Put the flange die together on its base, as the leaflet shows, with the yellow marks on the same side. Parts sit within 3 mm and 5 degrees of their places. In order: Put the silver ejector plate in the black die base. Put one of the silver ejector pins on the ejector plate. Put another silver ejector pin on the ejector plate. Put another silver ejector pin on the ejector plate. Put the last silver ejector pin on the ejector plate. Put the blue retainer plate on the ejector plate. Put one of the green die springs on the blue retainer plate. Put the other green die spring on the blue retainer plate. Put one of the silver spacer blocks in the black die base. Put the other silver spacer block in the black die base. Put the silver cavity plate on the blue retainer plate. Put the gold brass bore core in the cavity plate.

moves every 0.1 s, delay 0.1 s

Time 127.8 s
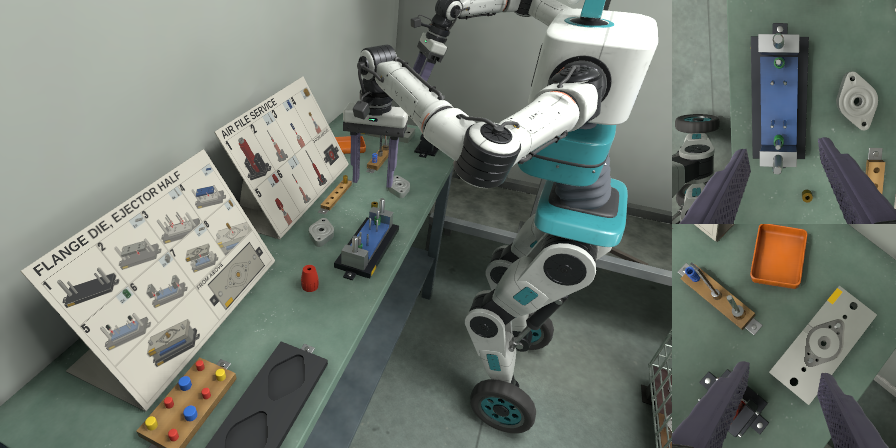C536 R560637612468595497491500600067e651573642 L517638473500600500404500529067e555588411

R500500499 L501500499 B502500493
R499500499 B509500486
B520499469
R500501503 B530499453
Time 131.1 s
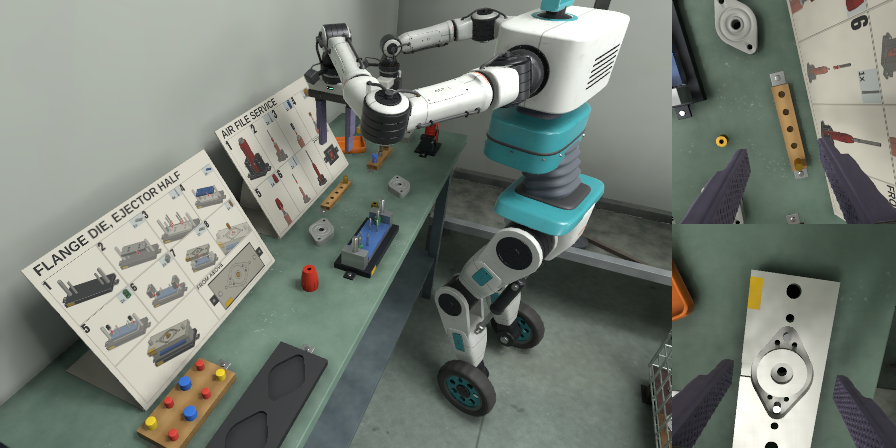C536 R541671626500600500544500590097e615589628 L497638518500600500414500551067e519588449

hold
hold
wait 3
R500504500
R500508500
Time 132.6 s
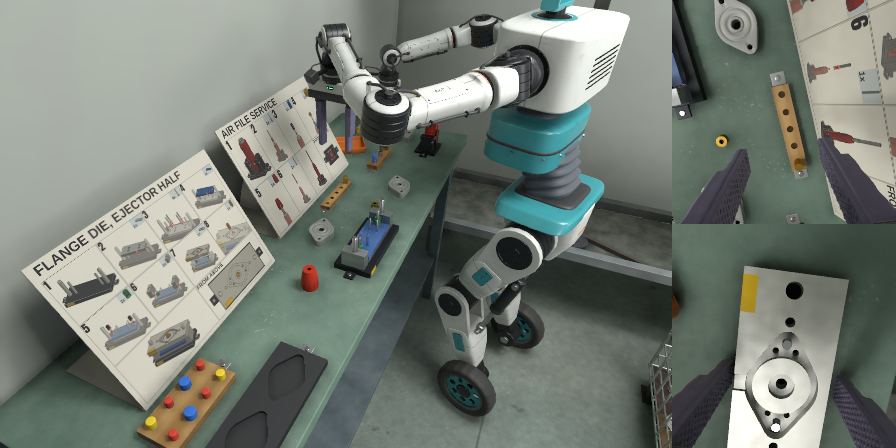C536 R541679627500600500544500590097e614594627 L496638518500600500414500551067e519588449

R500500500500500500460 L500500501500500500530
R500500500500500500460 L501500506500501500500
R500500500500499500460 L503500513501503500500
R502498500500497500500 L505499525502505499500
R506496502500494500460 L507499537502507498500
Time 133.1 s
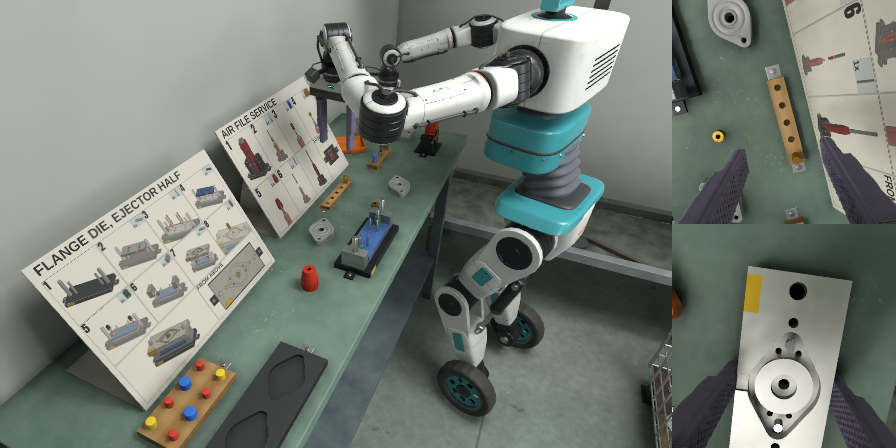C536 R541679626500600500544500590084e614594627 L497638522500600501415500553081e518589451

R510496501500488499490 L509498545502508498500
R513496501500484499490 L510498549503509498500
R515496500500482499490 L510498550503510498500
R516496500500481499500 L510498550503510498500
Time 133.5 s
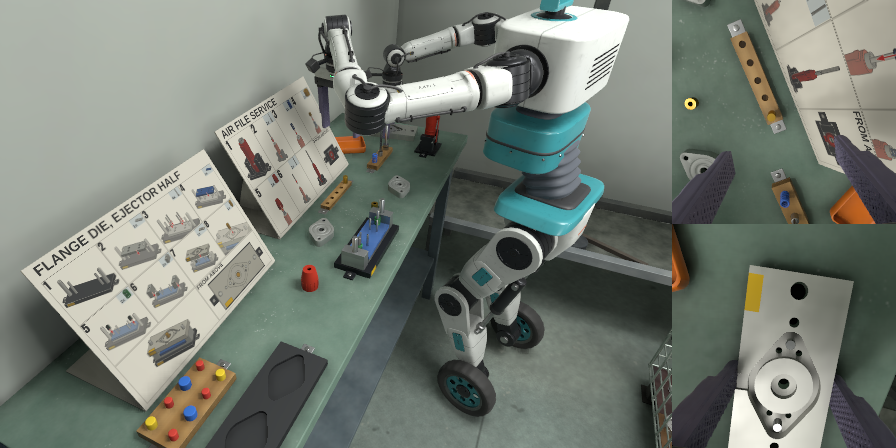C536 R545679627499600500527500596084e617593631 L501638543505600504423501564097e512591467

R516496500500481500500 L510498550503510498500
R515496498500481499500 L511498550503510499500e498498543
R513496496500481499500 L511498550503509498500
R511496493500481499500 L510498550503509498500
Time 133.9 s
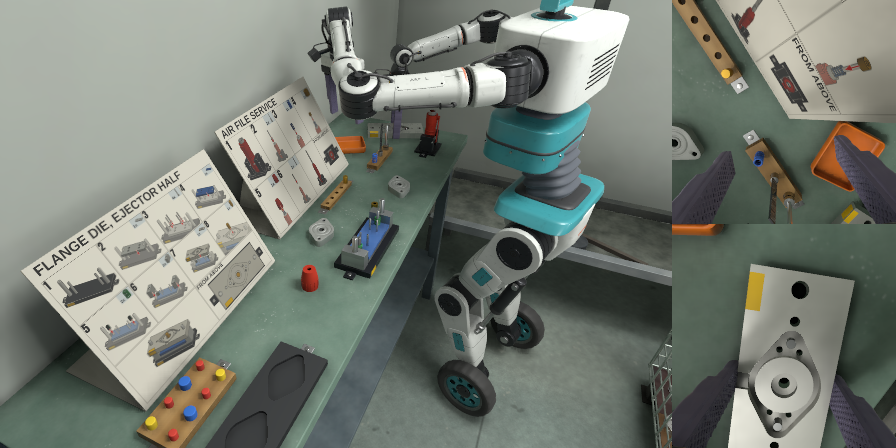C536 R551679626499600500500500600084e623592635 L505637565509599506434501575097e510592487

R509496489500481499500 L510498550504510498500
R505496487500481499500e500492500 L511499549504510498500
R499496489500481500500e497493498 L510502548503510498500
R493496493500482500500e493499495 L509507546502510498500
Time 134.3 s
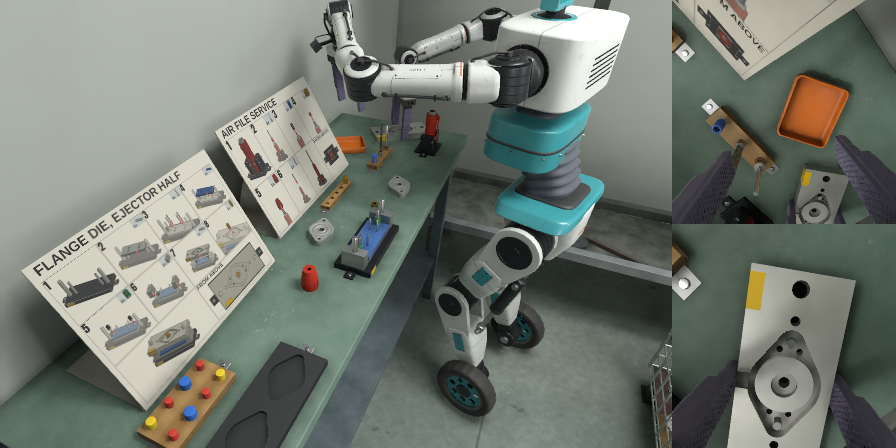C536 R554679623500600500473500596084e624591637 L510636588515599508447501585097e513591508

R490498498500485500500 L507518536502507498500
R490500501500490501500 L504528524502503499500
R492500501500494502500 L501526512
L499517504
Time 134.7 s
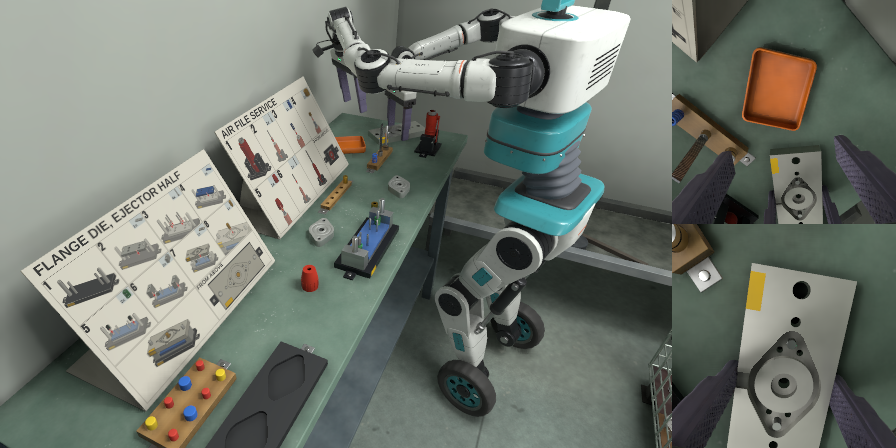C536 R552679622502600500458500591085e622591634 L513645602518598508455501589097e520592525

L499509501
L499503500
hold
hold
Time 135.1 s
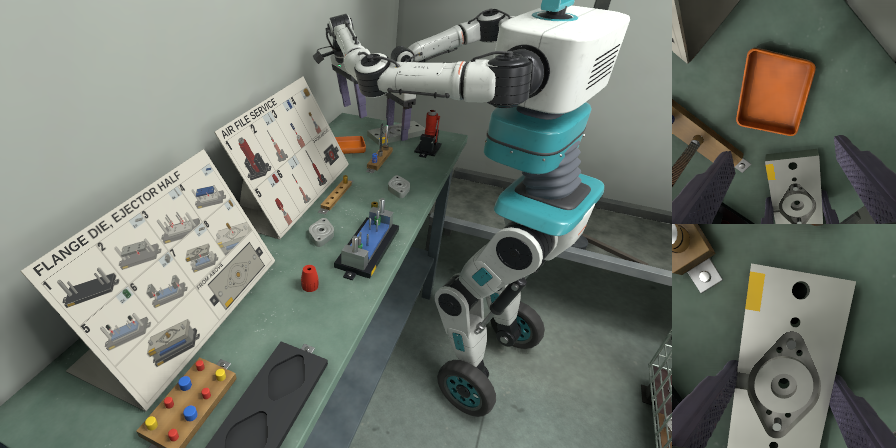C536 R551679622501600500456500590084e622591634 L512648602518598509454500589097e520594525

R496500500500499501514
R496500500500499501513
hold
hold
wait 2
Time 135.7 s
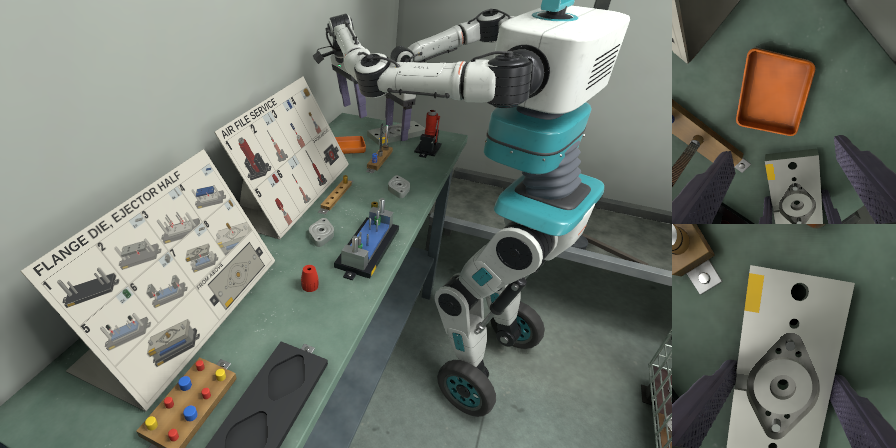C536 R550679622500600500456500590097e621591634 L512648602518598509454500589097e520594525

R501500500 L501500500
R504498501499500501500 L505503503500501500500
R508497503499501502500 L512507507
R515498507498501504500 L523513512500501500500
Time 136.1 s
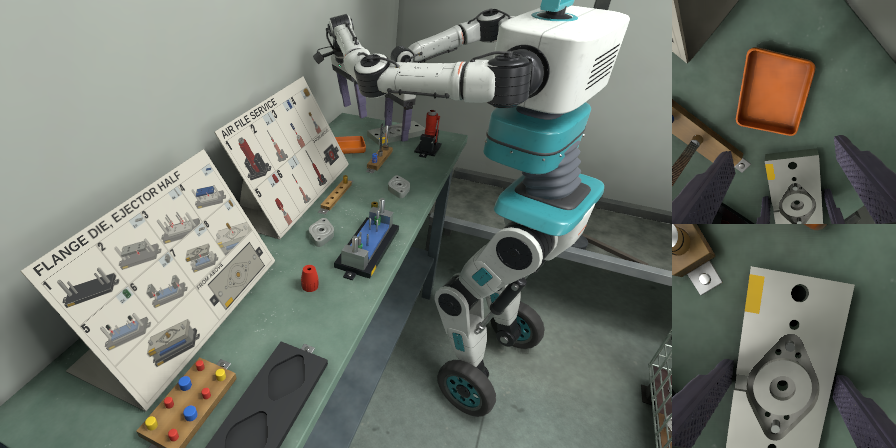C536 R551679622500600500456500590097e622591635 L513649602518598509455500589097e520594525

R522499510497501506500 L532519517500502500500
R524499511497501506500 L535525519500502500500
R524499511497501506500 L534530518500502500500e513513514
R524499510497502506500 L524533513e511513510
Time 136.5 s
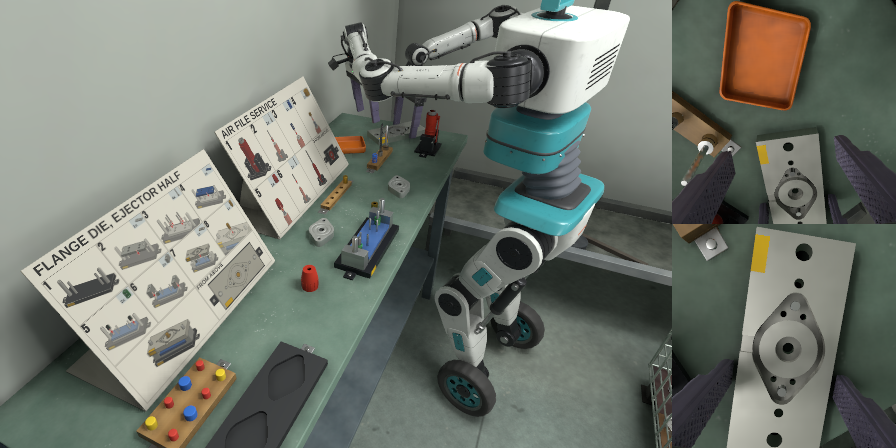C536 R559678626492600497457499590097e636590644 L526657609518598508457500590097e525599530

R523500510497502506500 L513534508e509515505
R517502507497501504500 L506531503e506514502
R510502504498500502500 L501526501
R504501502 L499520500
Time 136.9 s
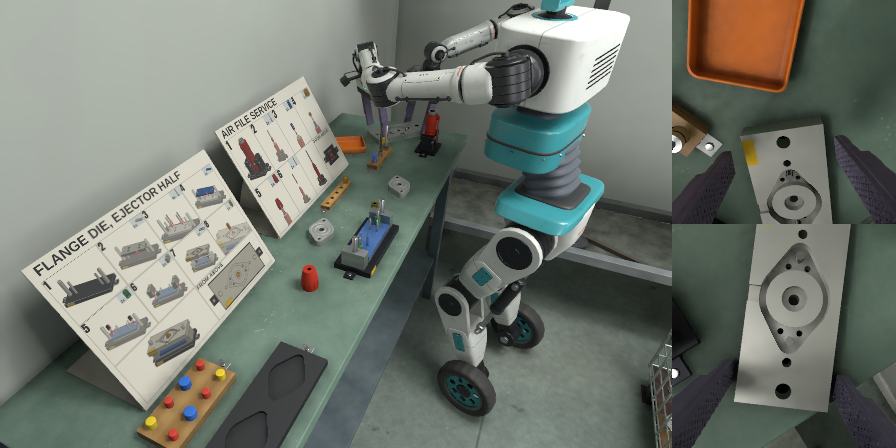C536 R569678631482598493459499591097e651590649 L533672613518598508458501591097e529605534

L500514500
L500508500
hold
hold
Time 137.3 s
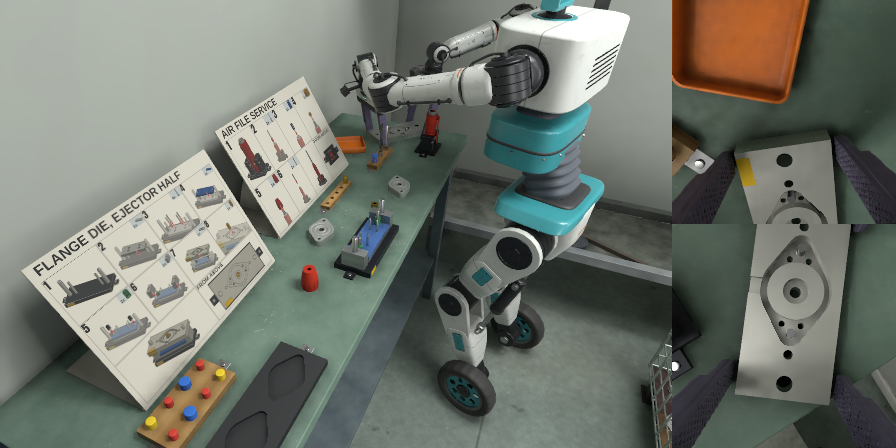C536 R570678631482598492459500591097e653590650 L533679613518598508458501591097e530608534

hold
R500500500500500500460 L500500500500500500460
R500500500500500500460 L500500500500500500460
R500500500500500500460 L500500500500500500460
L500499500500500500460
R500500500500500500460 L500499500500500500490
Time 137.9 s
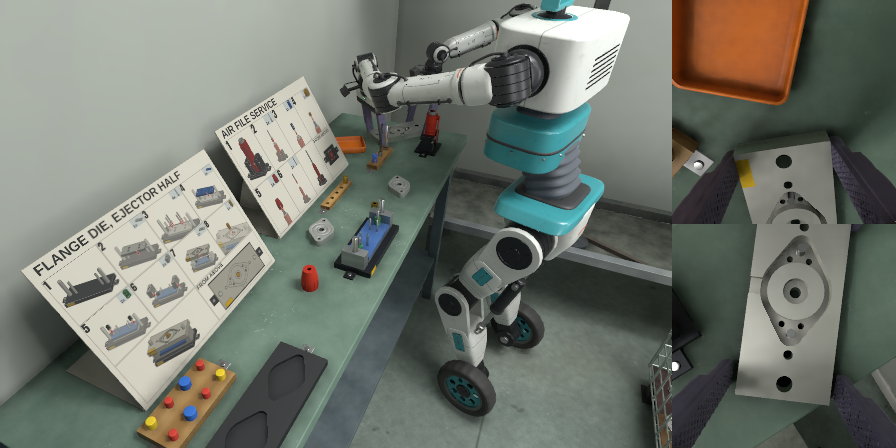C536 R570678631482598492459500591089e653590650 L533679613518598508458500591084e530608534

R500500500500500500490 L500499500500500500490
R500498500500500500490 L500497500500500500490
R500494500500500500490 L500493500
R500488500 L500487500
R500479500 L500478500
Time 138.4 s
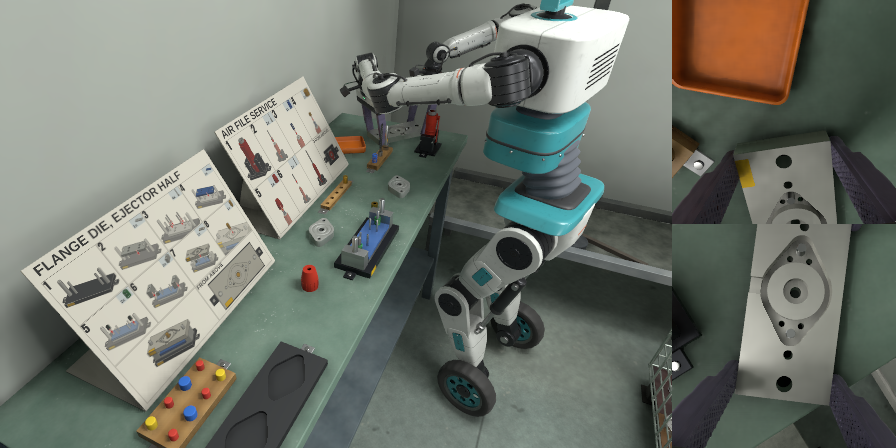C536 R570678631483598492459500591084e653590650 L533679613518598508458500591084e530608533

R500471501 L500470500
R500462500 L500461499
R499459498 L499458498
R498459496 L497459495
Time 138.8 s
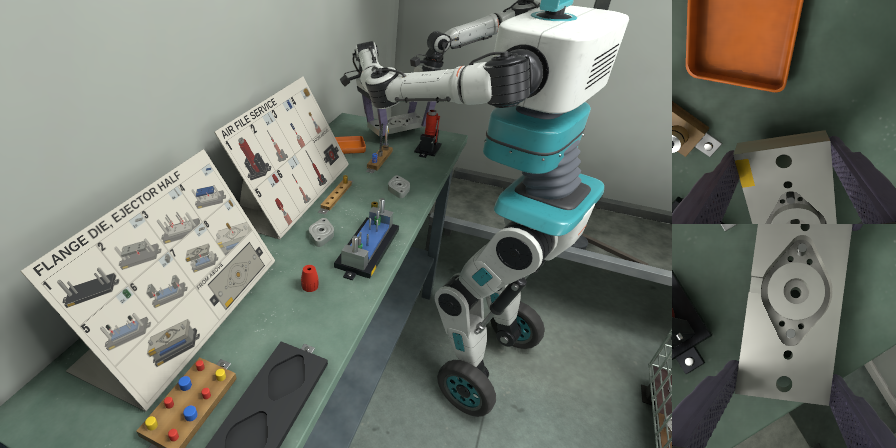C536 R570668631482598492459500591084e654586650 L533668614518598508458501591084e528604533

R494464490 L494464490
R489469484 L489469483e486486484
R485475478 L485474477e484489479
R482479475e479488493 L482479473e485495477
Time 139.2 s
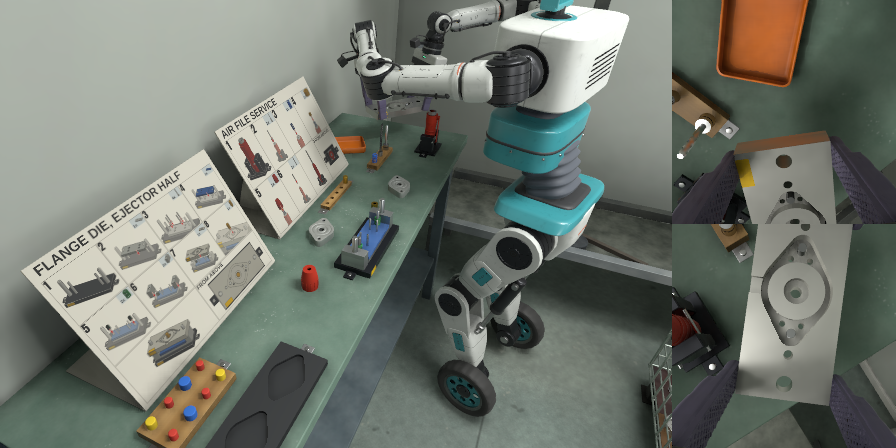C536 R567653627483598492459500591084e652579649 L530653610518598508458500591084e524598530

R482483473e477489492 L482482472e486496476
R482484473e477491491 L482484472e487496475
R481484473e476492489 L482484472e488494476
R481484473e476492488 L482483472e489493476
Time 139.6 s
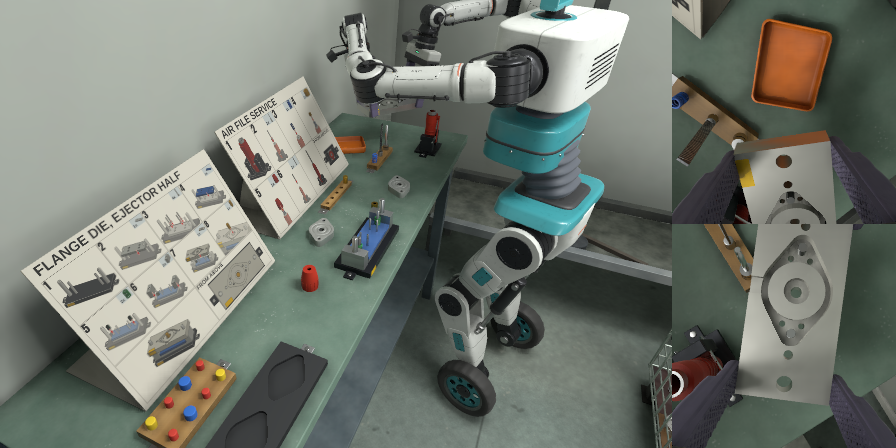C536 R559646615483598492459500591084e641575646 L522646598518598508458500591084e517596519

R481484473e477491487 L482483472e491494477
R482484474e477491486 L482483472e492495477
R485486478e481493488 L485486476e493494481
R489489484e487495491 L490489483
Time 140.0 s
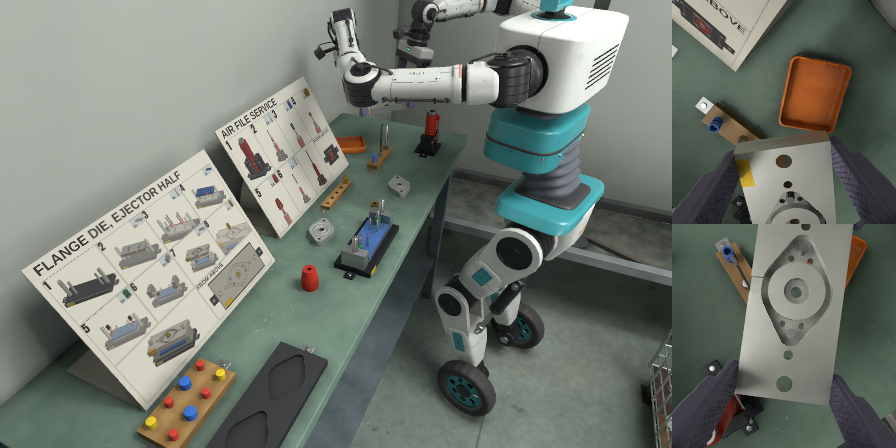C536 R550641603483598492459500591084e630572639 L513641585518598508458500591084e513594508

R495492492e493497495 L495492490
R499494498e498497498 L499494496
Re501498500
hold
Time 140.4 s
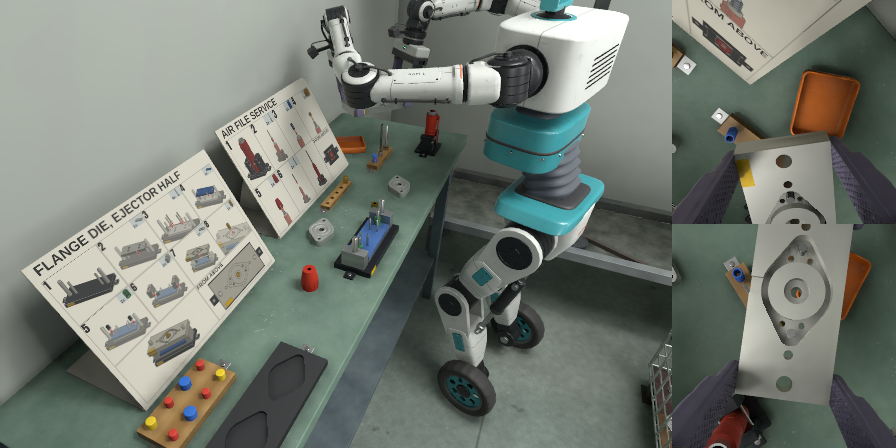C536 R547639598483598492459500591084e626571637 L510639581518598508458500591084e512593504

hold
B500500503
B500500511
B500500522
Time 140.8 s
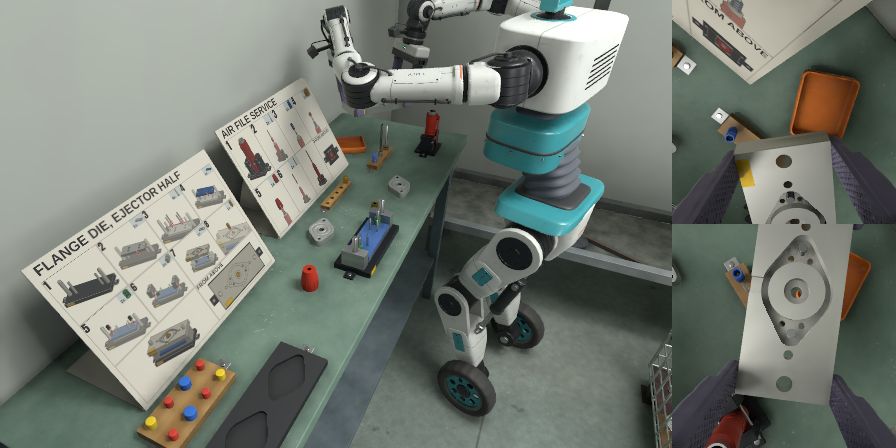C536 R547639598483598492458500591084e626571637 L510639580518598508457500590084e512593504

R500496499 B500500534
L500496497 B500500544
R500496499 B500500553
R500496499 B500500561
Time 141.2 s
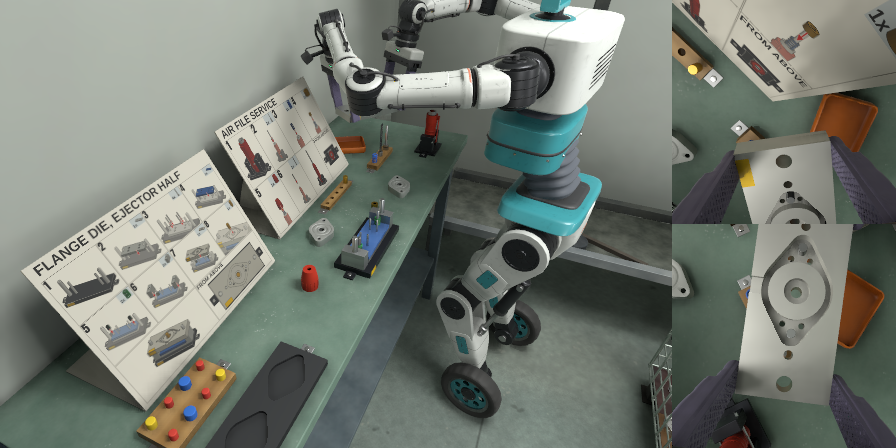C536 R539639589484598490449500586084e615571635 L504639567517598510448500586084e514593491

B500500567
L502496498 B500500571
L502495498 B500500574
B500500575
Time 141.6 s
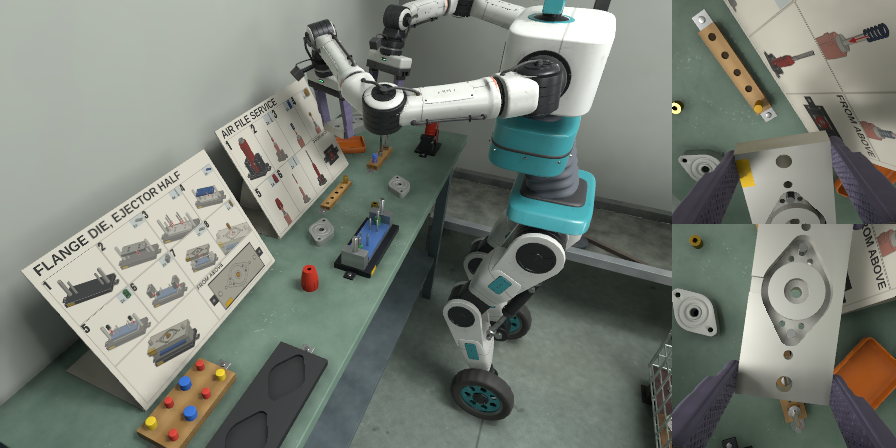C536 R528639567486598487433500574084e592571628 L498639539515598513432500573084e523593466

R501496500500501501500 B500500574
B500500571
B500500567
B500500560
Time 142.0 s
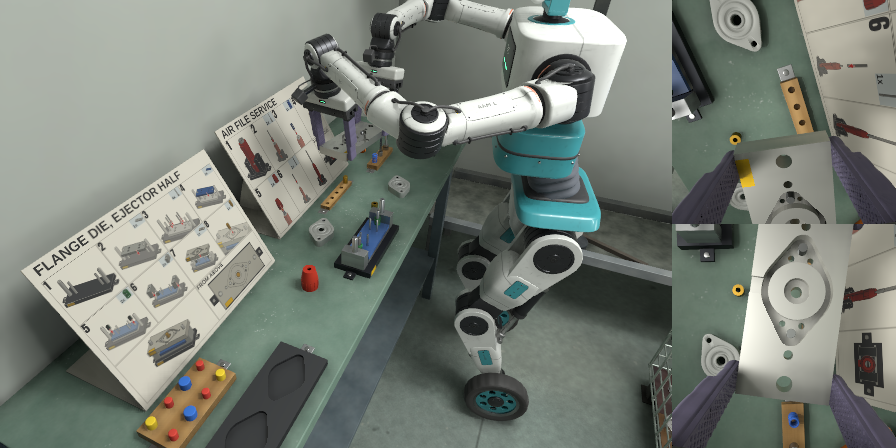C536 R520639540489598484417500556084e569571614 L498639506511598516417500556084e539593441

B500500552
R501495502 B500500543
L502496502 B500500533
R500496502 B500500522
